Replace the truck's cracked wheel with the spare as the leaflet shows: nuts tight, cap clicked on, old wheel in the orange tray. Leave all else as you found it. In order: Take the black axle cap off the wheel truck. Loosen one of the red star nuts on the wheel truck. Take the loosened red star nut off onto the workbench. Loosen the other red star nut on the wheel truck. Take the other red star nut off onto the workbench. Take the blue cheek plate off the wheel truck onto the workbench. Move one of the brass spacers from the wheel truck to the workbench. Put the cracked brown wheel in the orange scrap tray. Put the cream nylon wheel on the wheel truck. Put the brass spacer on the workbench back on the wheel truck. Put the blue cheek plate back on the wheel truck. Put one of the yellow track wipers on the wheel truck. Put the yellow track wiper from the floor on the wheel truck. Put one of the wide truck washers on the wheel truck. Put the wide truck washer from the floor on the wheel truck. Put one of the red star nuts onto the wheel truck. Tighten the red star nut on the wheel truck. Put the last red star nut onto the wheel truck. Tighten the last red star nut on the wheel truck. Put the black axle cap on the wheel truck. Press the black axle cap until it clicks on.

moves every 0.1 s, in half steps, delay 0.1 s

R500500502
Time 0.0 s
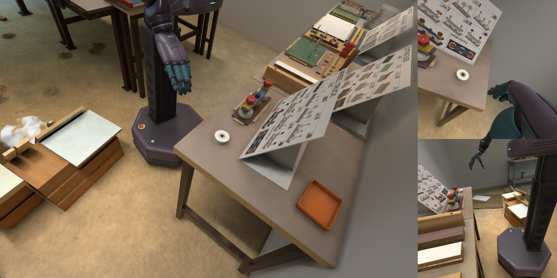C552 R491603387500600500563500422096t515488623i521606624m504606625r487607622l472604602e437482448

hold
Re495500495
Re492500489
Re486498482
Re483498477
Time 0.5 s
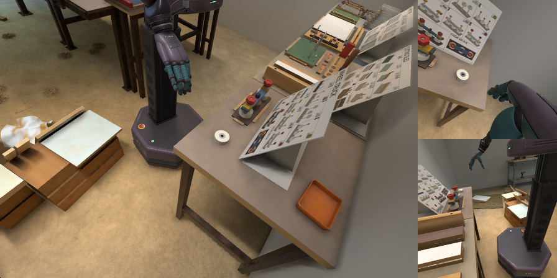C552 R490603387500600500563500422096t515488623i521606624m504606625r487607622l472604602e437482447

R502502502e479500475
Re478500473
Re478500473
Re478498473
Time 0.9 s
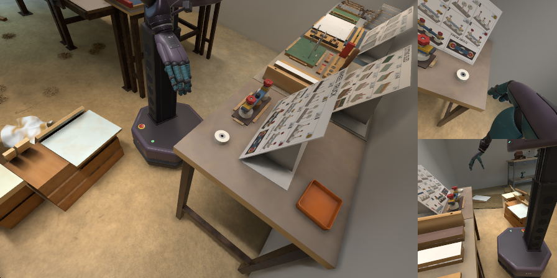C552 R491604387500600500563500422096t515488623i521606624m504606625r487607622l472604602e433481444

Re477500474
R500498502e479500477
Re481500479
Re484500484
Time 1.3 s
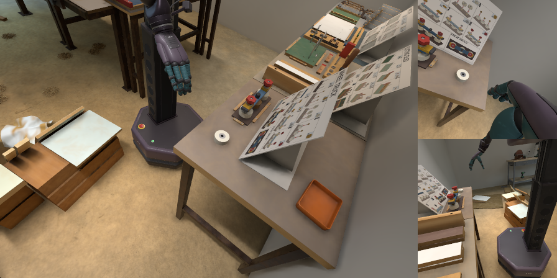C552 R491604387500600500563500422096t515488623i521606624m504606625r487607622l472604602e430481439

Re488500486
R500498502
Re495498495
hold
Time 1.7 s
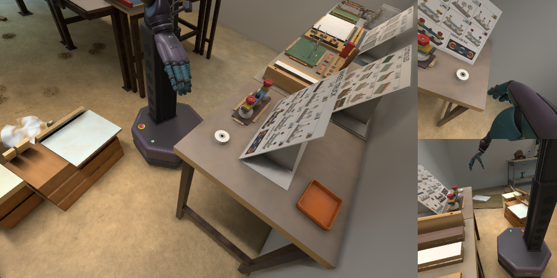C552 R490604387500600500563500422096t515488623i521606624m504606625r487607622l472604602e427481436

hold
hold
hold
B503500500
B514498500
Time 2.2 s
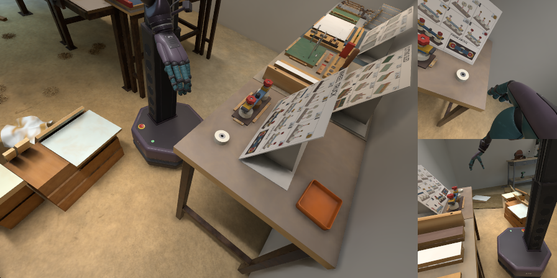C552 R490604387500600500563500422096t515488623i521606624m504606625r487607622l472604602e427481436

B528496500
B534495500
B529496500
hold
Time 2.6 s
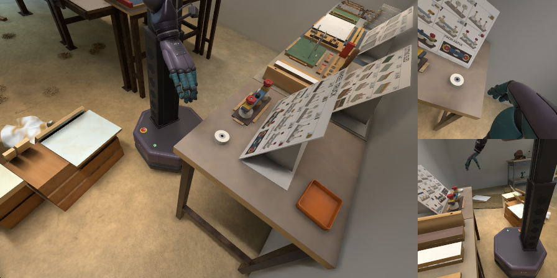C552 R497604377500600500563500422096t515488623i521606624m504606625r487607622l472604602e432481428

hold
hold
hold
hold
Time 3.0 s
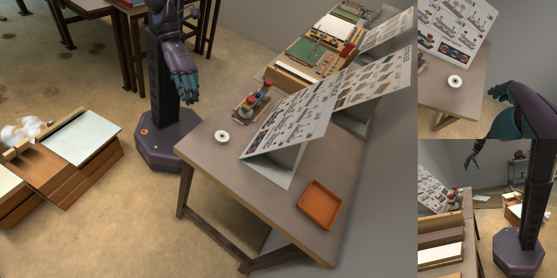C552 R496603377500600500563500422096t515488623i521606624m504606625r487607622l472604602e433481426

hold
hold
hold
hold
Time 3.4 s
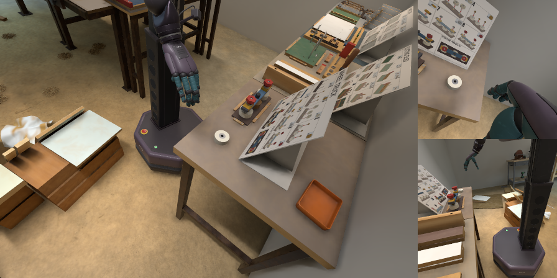C552 R497603376500600500563500422096t515488623i521606624m504606625r487607622l472604602e434481425

hold
Ri501500500r500492501l500499501
Ri502500500m501500500r500462496l502480507
Rm502500500r502438471l505448498
Ri502500500m502500500r502448450l507438471
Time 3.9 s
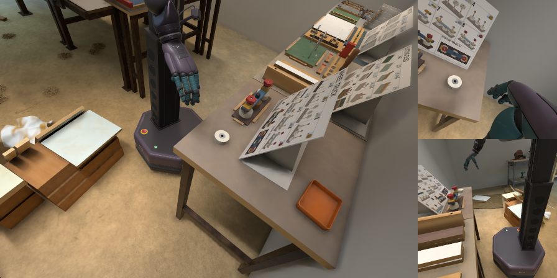C552 R497603376500600500563500422096t515488623i522605624m504606625r487592623l472599605e434481425

Rr503475452l505460452
Rr501496474
Rl500501483
Rr500500498l501500498
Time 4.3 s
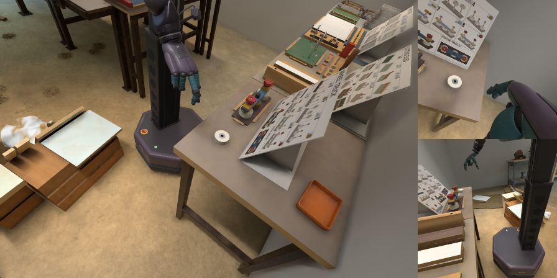C552 R497603376500600500563500422096t515488623i524605624m506606625r490540569l479538564e434481425

R507496505t500511501i500485501m500488500r500500499l500501498
R520488513t500512501
R543486526t500514501i500488500m500488500
R569488540t500512500i500489500m500488500
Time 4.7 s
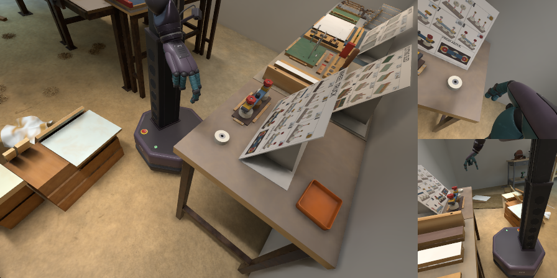C552 R498603376500600500563500422083t515497624i524592626m506597625r490540566l478539560e434481425

R595496554t500512500i500488500m500488500
R612504563t500512500i500488500m500488500e552518445
R621510568t500511500i500489500m500488500e560532434
R623514570t500510500i500495500m500489500e571544427
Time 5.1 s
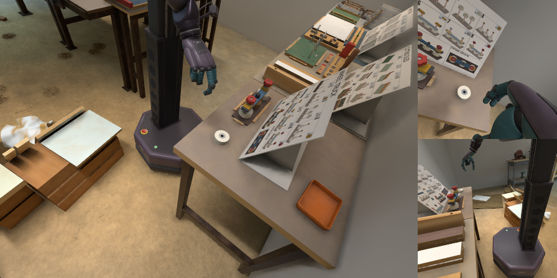C552 R512602384500600500563500422054t515511624i524579626m506582625r490540566l478539560e441480419

R623516570t500507500i500496500m500495500e584552423
R623520570t500503500m500497500e596558423
R623522570t500499500e606566426
R623526572t501507499i499495499m500494499r500500499l501500499e617572432
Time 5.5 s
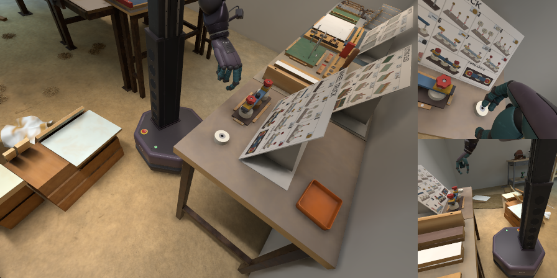C552 R534605395500600500563500422036t515521625i524572626m506573625r490540566l478539560e454489406

R623528572t500502500i500499500m500499500r500500499l501500500e626576442
R621530570i500501500r500501500e632578453
R616532567r500500501e632580467
R608534562e626576478
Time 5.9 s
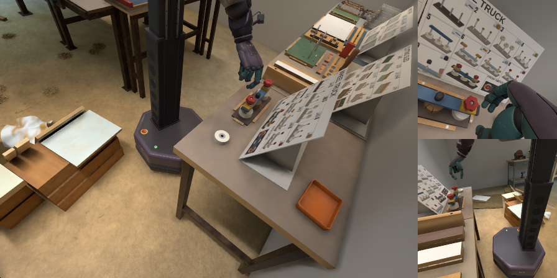C552 R555610407500600500563500422032t515524624i524570625m506570625r490540566l479539559e475501395

R589536553t500499500e611568490
R565534540e579556495
R537528526
R516516512
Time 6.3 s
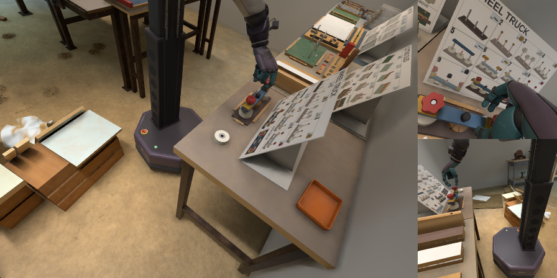C552 R571616415500600500563500422034t515522625i524571625m506571625r490540567l479539560e494513392

hold
hold
hold
hold
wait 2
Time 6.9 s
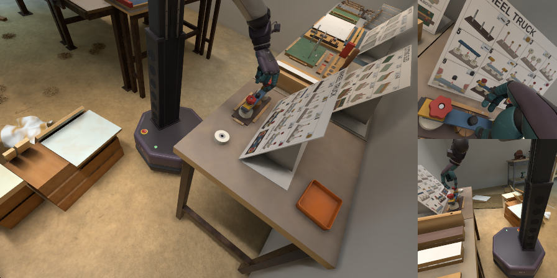C552 R574618417500600500563500422034t515522624i524571625m506571625r490540567l479539560e497516392

R496496501
hold
hold
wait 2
R500516500
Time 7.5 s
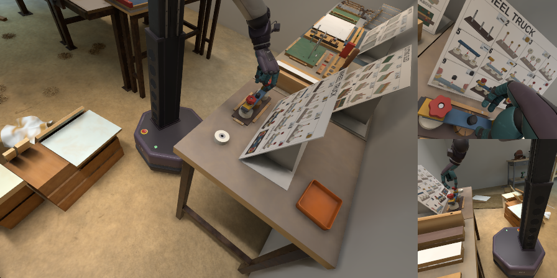C552 R573618417500600500563500422034t515522624i524571625m506571625r490540567l479539560e496515392

R502532500
R502546500
R502550500
R500548500e510544503
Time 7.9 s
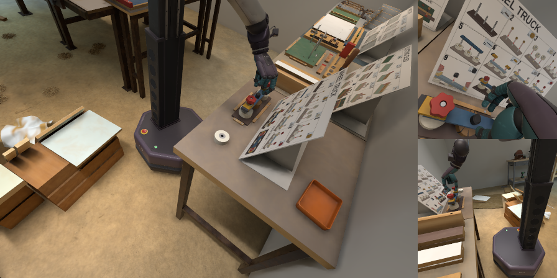C552 R574623417500600500563500422034t515522624i524571625m506571625r490540567l479539560e498518392

R500544502e508540503
R500532502e502532502
R500520502
R498510502
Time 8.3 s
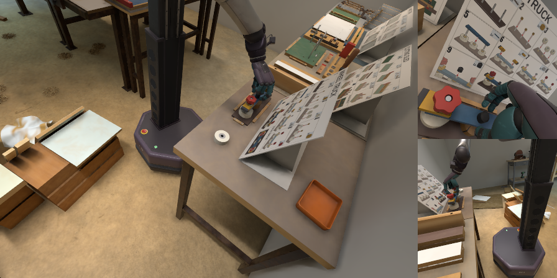C552 R574630417500600500563500422034t515522624i524571625m506571625r490540567l479539560e499525393

hold
hold
hold
Rt500506500i500495500m500495500
hold
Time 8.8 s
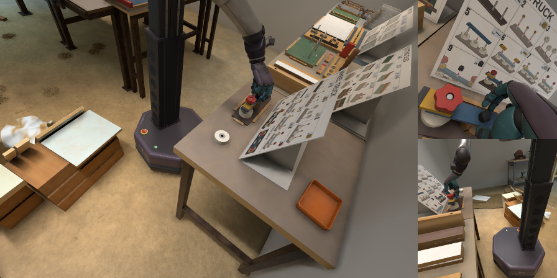C552 R574631417500600500563500422034t515522624i524571625m506571625r490540567l479539560e499526393

Rt500505500i500495500m500495500
Rt500505500i500495500m500500499
Rt500504500i500495500
Rt500504500i500495500
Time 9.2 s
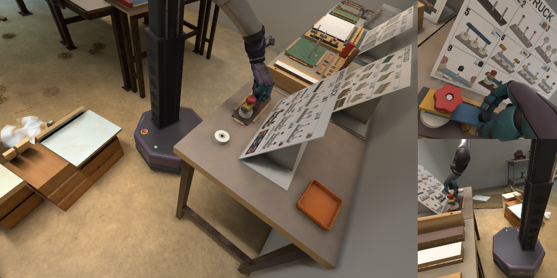C552 R574631417500600500563500422022t515530625i524564625m506569626r490540567l479539560e499526393

Rt500505500i500495500
Ri500495500
Rt500501499i500498499
Rt501512496i499493498m500495499r500500498l500500499
Rt502523491i497488495m500489496r500500497l500500497
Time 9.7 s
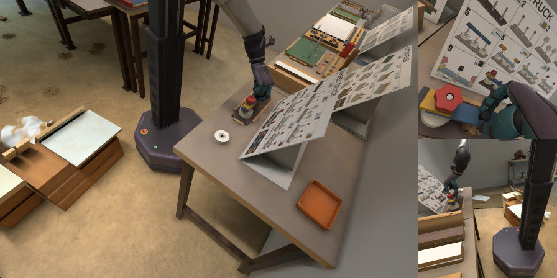C552 R574631417500600500563500422017t515533625i524561626m506569625r490540567l479539560e499526393

Rt503529487i497484494m500487495r500500497
Ri497483493r500500497l501500497
R498494498t503525489m499493498r500500497
R500492498t503526489i496482493r500500497l501500498
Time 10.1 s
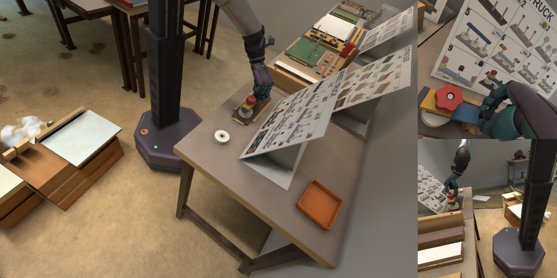C552 R574631417500600500563500422011t516536624i525561626m506562623r490540563l479540557e499526393

R500488500t502528487i496481492m500493497r500500497l500500498
R500486500r500500497l500500498
R500484500l500500498
hold
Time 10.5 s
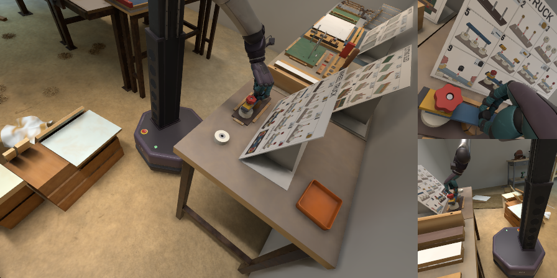C552 R574630417500600500563500422009t515536623i525559625m506562623r490540559l479540554e499526393

R500492498t506526488m499491496r500501498l500501498
hold
R498494498
R498494498t508526488r499501499l500501499
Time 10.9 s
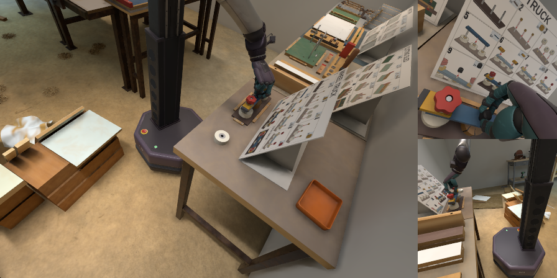C552 R574629417500600500563500422008t512537623i525558625m506563623r491540557l479540552e499524393

R498496500
R498496502t508523491i496485494m500492497r499502499
Rt507517494i496488496m500494498
Ri496487495
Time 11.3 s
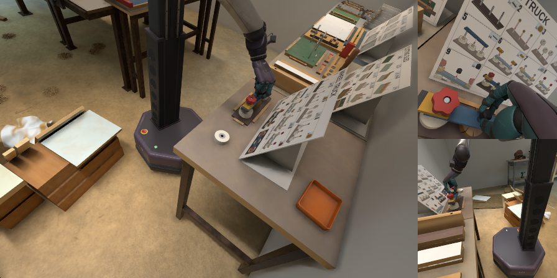C552 R574628416500600500563500422008t513537623i525559625m505563623r490542556l478541551e499524392

Rm500495498r500501500
hold
hold
R498496502
R498490502
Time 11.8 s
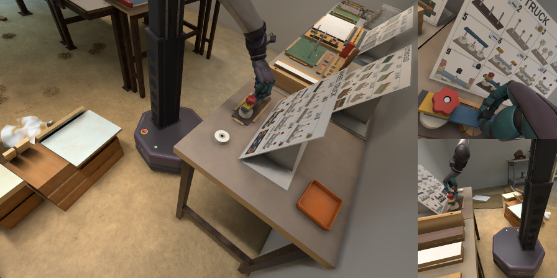C552 R574628417500600500563500422010t515536624i524560626m505562623r490543556l478542551e499524392

R498484502
R498478498500504500500
R494464487500524500500e496488499
R487452468500550500500e490492499
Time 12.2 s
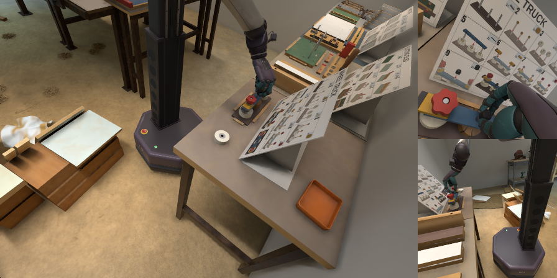C552 R574626417500600500563500422010t515536624i524560626m505562623r490543556l478541551e499522392

R473448433500572500500e478496499
R462454401500582500500t505521492i497484494m500494498
R453476378500582500500t505524490i497482493m500493497
R450496369500580500500t506527488i496481492m500491496e464508499
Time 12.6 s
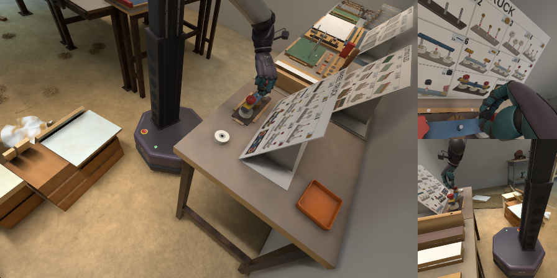C552 R571618407500600500532500405010t515536624i524560626m505562623r490543556l478541551e495520392

R450526369500578502500t505523490i496482493m500493497e476532501
R453554380500578502500t505519493i497484494m501495498e492556503
R460584399498574502500t505517493i498485494e511580508
R471608425498568500500t505520492i497483493m501494498
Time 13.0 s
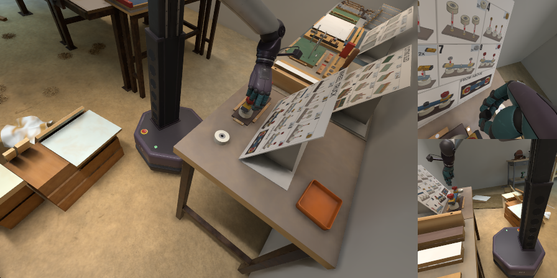C552 R562621385500600501485501401009t515537624i524560626m505562623r490543556l478541551e490524392

R480612457498554500500t505523490i496482492m500493497
R489604478498540500500t505526488i496481491m500491496
R495576493i496481492
R498550500
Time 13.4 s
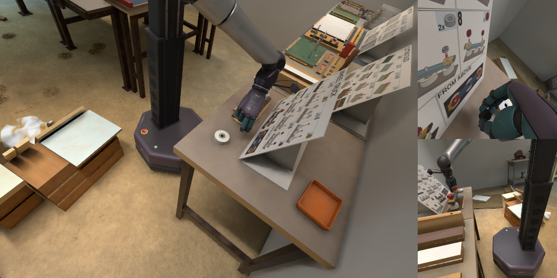C552 R558639375500600500452501412009t515537624i524559625m506562623r490543556l478541551e495539395

R498524502
R498510502500500500500t505518493i496484494m500494498
Rt505517494i496485494m500495498
hold
